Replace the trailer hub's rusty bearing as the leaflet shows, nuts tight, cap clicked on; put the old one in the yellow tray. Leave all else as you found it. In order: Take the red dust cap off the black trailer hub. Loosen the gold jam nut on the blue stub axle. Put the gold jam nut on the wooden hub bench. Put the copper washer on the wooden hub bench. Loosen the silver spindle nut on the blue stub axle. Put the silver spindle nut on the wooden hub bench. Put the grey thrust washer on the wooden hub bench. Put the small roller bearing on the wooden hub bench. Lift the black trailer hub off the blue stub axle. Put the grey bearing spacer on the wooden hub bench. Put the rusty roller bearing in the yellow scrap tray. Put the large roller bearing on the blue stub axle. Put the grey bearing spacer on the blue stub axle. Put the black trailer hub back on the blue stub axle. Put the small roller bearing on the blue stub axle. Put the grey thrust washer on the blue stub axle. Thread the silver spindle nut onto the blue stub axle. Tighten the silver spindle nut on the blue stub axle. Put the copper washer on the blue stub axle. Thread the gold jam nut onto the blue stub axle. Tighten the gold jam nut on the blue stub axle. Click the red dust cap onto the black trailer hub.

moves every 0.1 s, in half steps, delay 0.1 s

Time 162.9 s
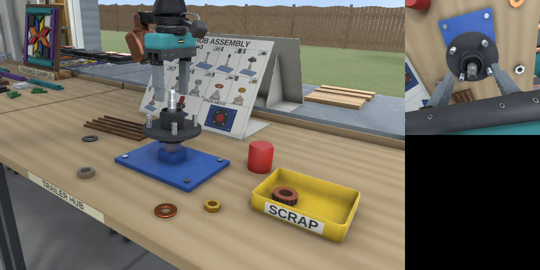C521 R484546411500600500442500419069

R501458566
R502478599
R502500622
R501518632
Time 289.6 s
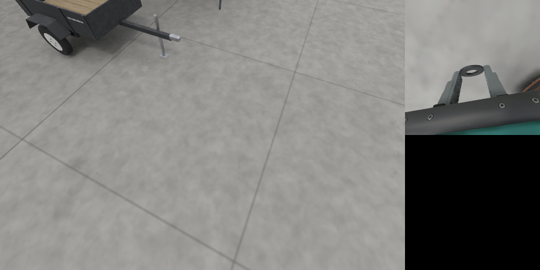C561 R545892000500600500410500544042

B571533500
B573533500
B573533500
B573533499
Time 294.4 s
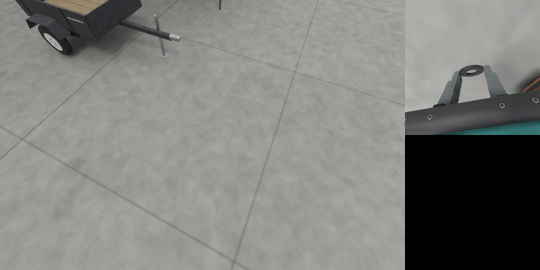C561 R568892000500600500410500545042

B559527500
B562528501
B564529501
B566530500
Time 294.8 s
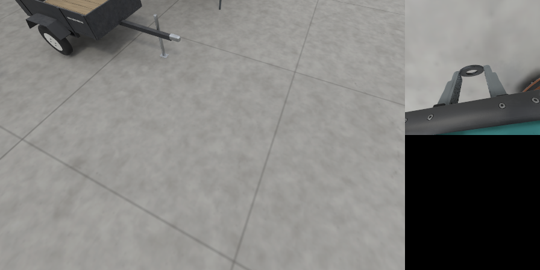C561 R571892000500600500410500544042

B567531500
B569531500
B570531500
B571532500
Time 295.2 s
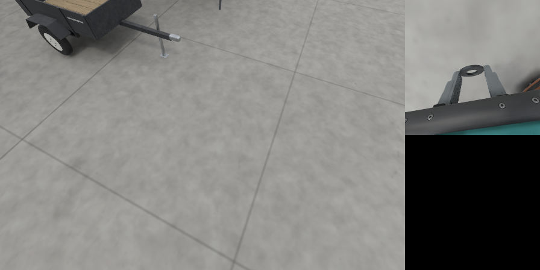C561 R574892000500600500410500544042

B572533500
B573534500
B573533500
B573533500
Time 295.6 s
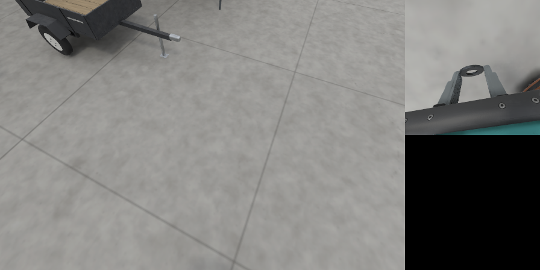C561 R577892000500600500410500544042

B573533500
B573534500
B572533501
B571532501
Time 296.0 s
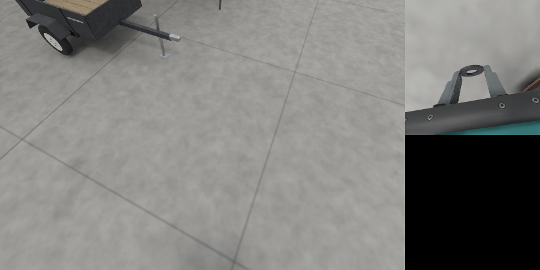C561 R580892000500600500410500544042

B570532500
B569531500
B568531500
B566530500
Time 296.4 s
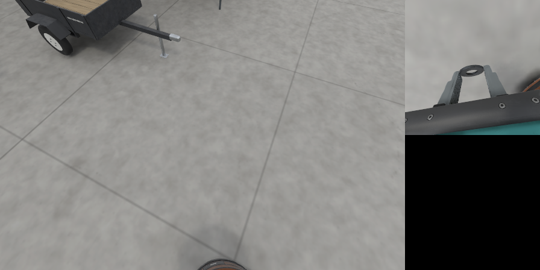C561 R584892000500600500410500544042

B564529500
B561528500
B559527500
B557526500
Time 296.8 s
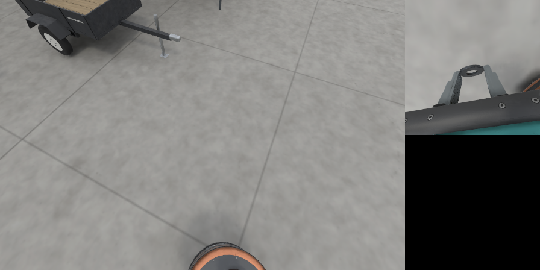C561 R587892008500600500410500544042

B554524500
B551523500
B548522500
B545521500
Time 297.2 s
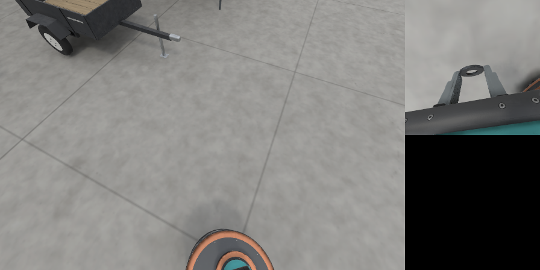C561 R589892032500600500410500544042

B541519500
B538517500
B534515500
B531514500
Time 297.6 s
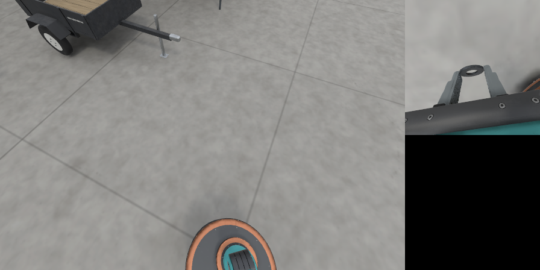C561 R591892050500600500410500544042

B527512500
B523510500
B518508500
B514507500
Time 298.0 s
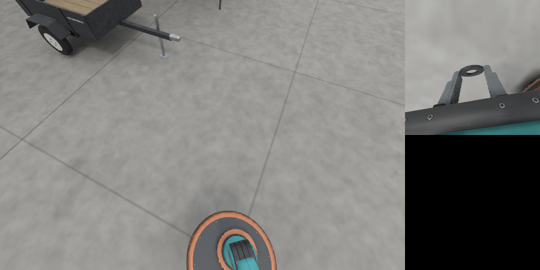C561 R592892062500600500410500544042

B510505500
B506503500
B503501500
B503501500
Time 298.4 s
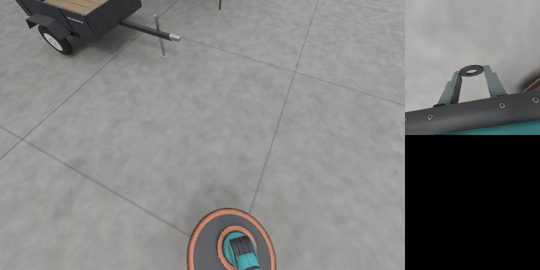C561 R593892066500600500410500544042

B506503500
B510505500
B514507500
B519508500
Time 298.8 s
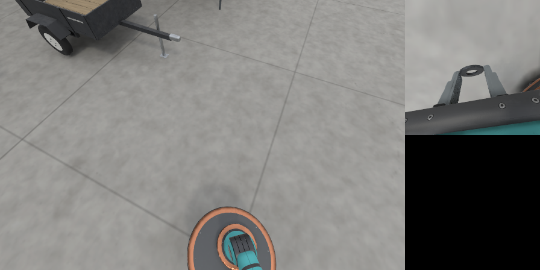C561 R593892069500600500410500544042

B523510500
B527512500
B530514500
B534515500
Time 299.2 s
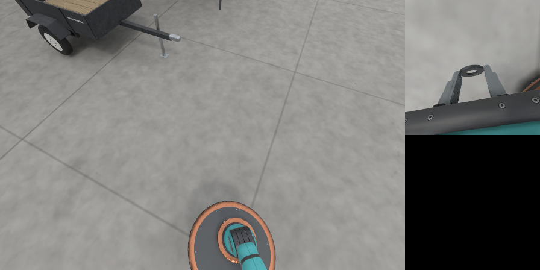C561 R594892080500600500410500544042

B537517500
B541519500
B545520500
B548521500
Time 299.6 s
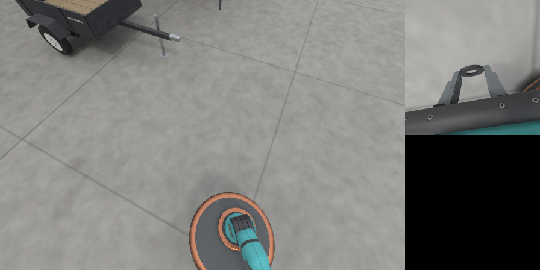C561 R596892097500600500410500544042

B551523500
B553525500
B556526500
B559526501
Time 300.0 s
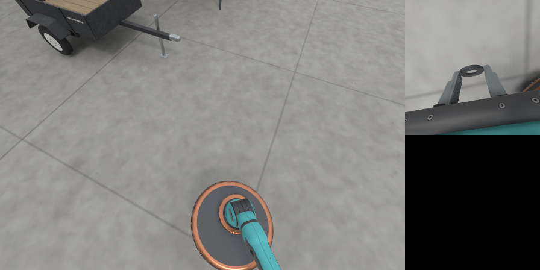C561 R598892120500600500410500544042

B562527501
B564529500
B566530500
B567530500
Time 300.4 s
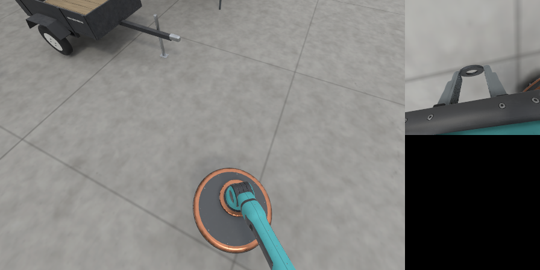C561 R601892148500600500410500544042

B569531500
B570532500
B571532500
B572532500
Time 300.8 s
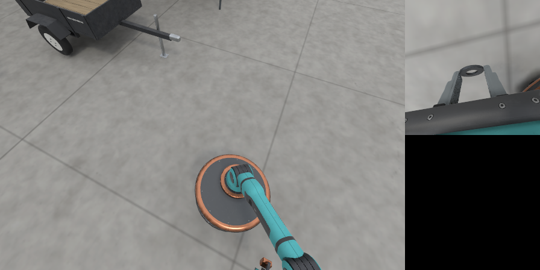C561 R604892179500600500410500544042

B573533500
B573534500
B573533500
B573533500
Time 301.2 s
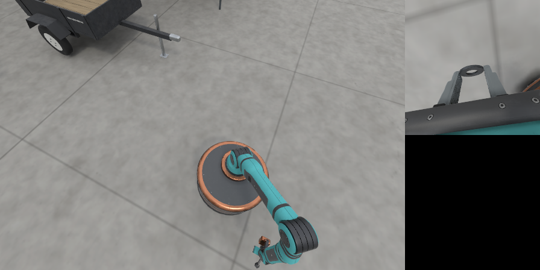C561 R608892211500600500410500544042

B573533500
B573533500
B572532500
B571532500
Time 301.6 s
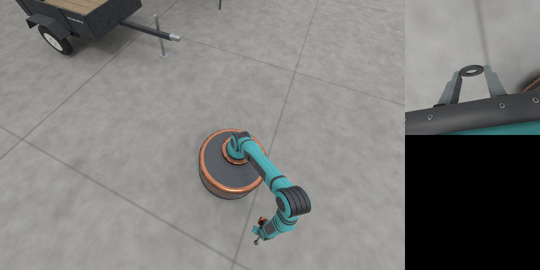C561 R611892244500600500410500544042

B569531500
B568531500
B566530500
B565529500
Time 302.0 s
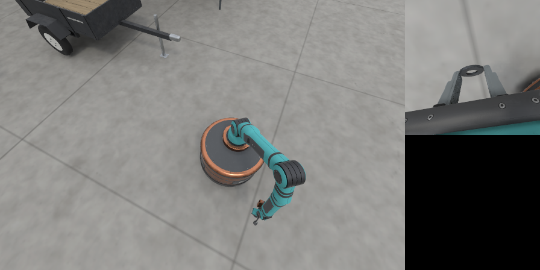C561 R614892275500600500410500544042

B562528500
B560527500
B558526500
B555525500
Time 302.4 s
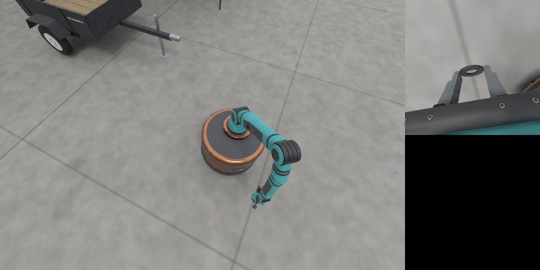C561 R617892303500600500410500544042

B552524500
B549522500
B546521500
B543519500
